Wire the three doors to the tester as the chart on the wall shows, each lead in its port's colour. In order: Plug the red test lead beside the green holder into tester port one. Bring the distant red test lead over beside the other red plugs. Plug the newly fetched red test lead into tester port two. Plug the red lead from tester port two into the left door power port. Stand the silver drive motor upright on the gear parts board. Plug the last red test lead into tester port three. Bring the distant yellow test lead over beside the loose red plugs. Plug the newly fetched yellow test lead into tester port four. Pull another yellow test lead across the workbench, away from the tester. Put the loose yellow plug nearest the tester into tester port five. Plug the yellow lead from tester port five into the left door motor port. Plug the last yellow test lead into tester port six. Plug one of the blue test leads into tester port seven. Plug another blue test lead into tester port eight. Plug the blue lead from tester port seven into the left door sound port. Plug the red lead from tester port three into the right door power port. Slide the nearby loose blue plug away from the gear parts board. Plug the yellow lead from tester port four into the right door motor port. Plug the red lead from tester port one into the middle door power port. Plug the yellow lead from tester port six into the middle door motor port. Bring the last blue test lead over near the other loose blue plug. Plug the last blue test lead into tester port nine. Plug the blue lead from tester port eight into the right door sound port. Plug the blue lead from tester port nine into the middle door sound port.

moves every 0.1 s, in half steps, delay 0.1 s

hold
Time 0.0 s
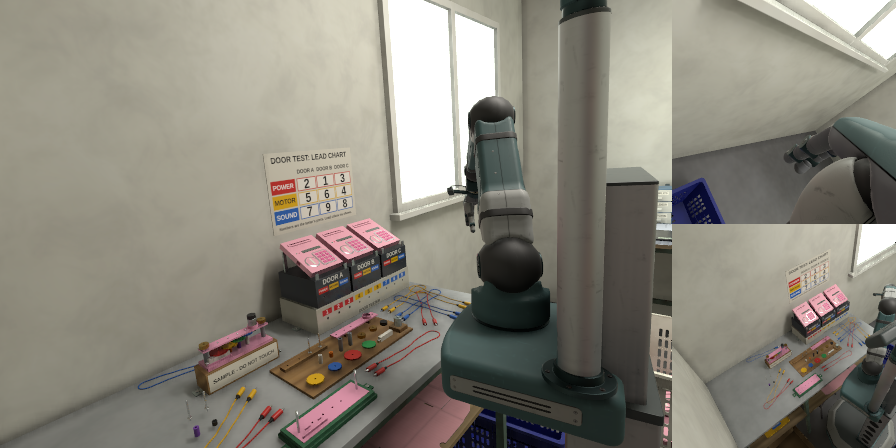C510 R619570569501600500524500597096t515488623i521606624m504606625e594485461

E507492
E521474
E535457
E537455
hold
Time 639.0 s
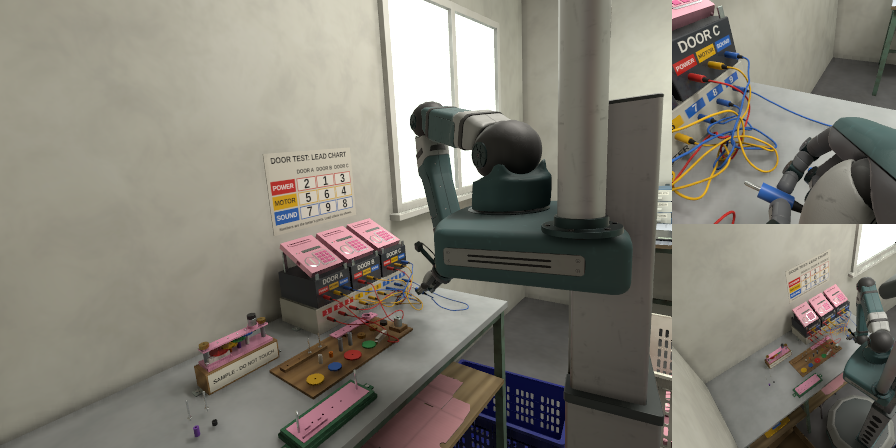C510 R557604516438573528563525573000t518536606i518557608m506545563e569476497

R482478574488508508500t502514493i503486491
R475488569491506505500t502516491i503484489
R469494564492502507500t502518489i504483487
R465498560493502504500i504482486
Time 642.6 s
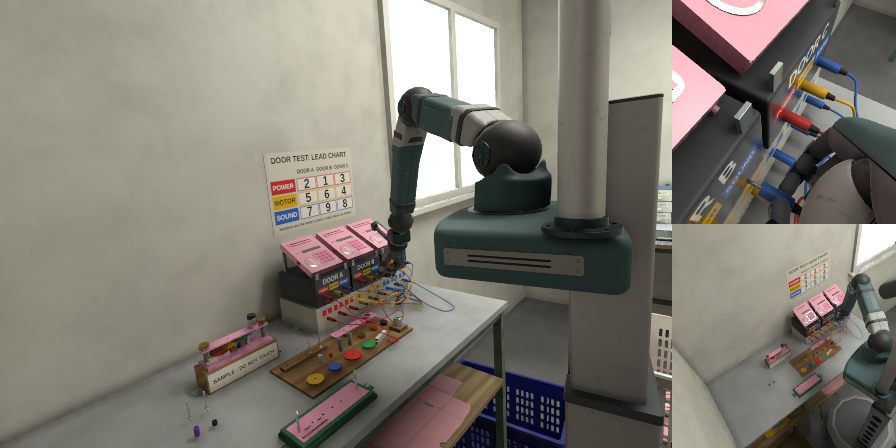C510 R534605550441581498559544568000t518536606i518557607m506545563e560471493

R497498503493500498500
R497500503
R497500505
R497500505
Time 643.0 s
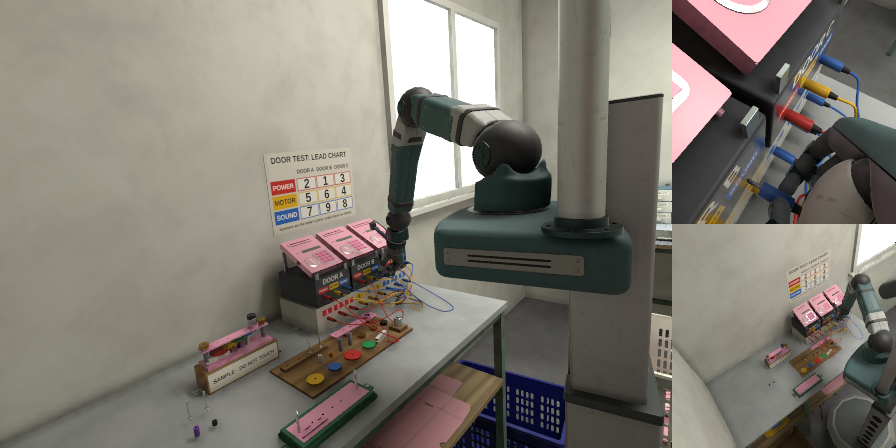C510 R533604551442581495559546566000t518536606i518557607m506545563e560471493

R495500504
R495500504
Ri502490493
Rt501511495i503488492
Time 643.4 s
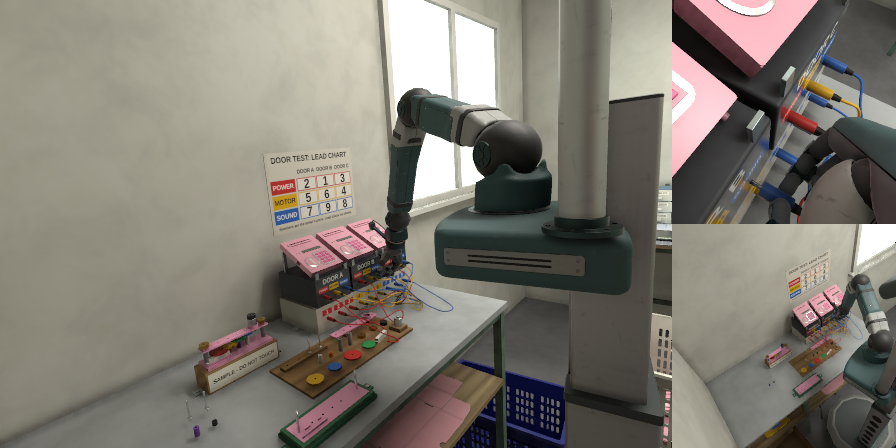C510 R533604551442581495559546566000t518536606i518557607m506545563e560471493

Rt501513494i503486491
Rt502515492i504485489
R497498503497500500500t502518489i504482487
R492498507493500498500t502519489i504482486
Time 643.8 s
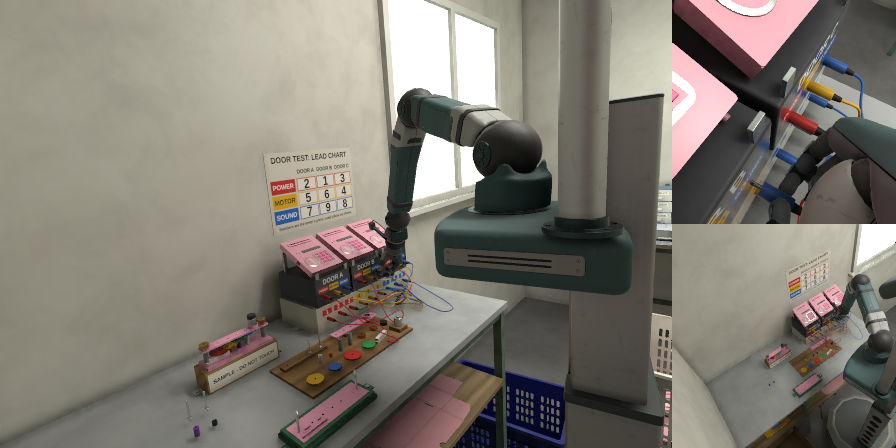C510 R533604551442581494559547566000t518536606i518557607m506545563e560471493

R489496512490500498500
R486496515
R486498515500500500500
R482500516505500503500
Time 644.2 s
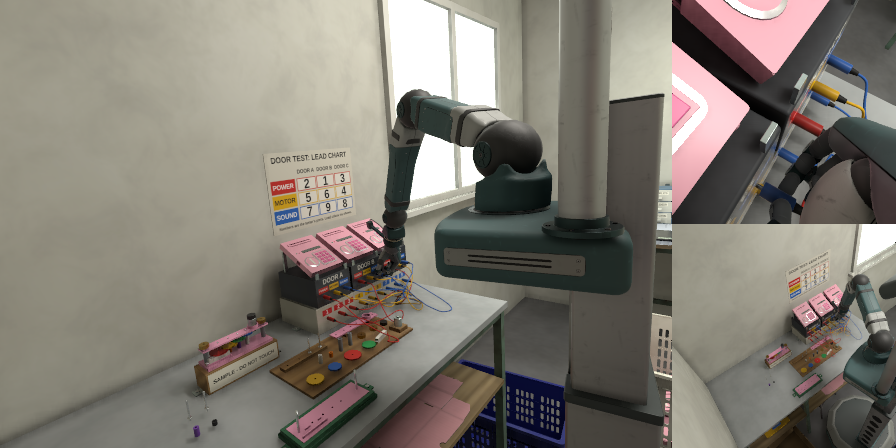C510 R532604552443582490560549563000t517537606i519557607m506545563e559473493

R482500519508498503500
R485500516510498502500
R489500512510498502500t504518488i504482488
hold
